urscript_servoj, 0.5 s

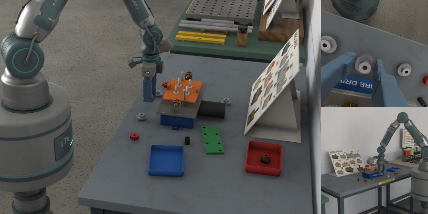R joints -38 30 122 9 25 27, 387 294 53, -1 8 -100, -5 100 8, 37. Torso joints 208. Base. Camera 867 -1450 941, -22 86 -46, 97 25 2
servoj([-0.6552, 0.5290, 2.1286, 0.1516, 0.4432, 0.4734])
rq_move(149)
set_torso([0.208])
set_base([0.000, 0.000, 0.0000])

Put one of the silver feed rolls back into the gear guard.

servoj([-0.6105, 0.4407, 1.9468, 0.1013, 0.7148, 0.4889])
rq_move(177)
set_base([0.000, 0.000, -0.0001])
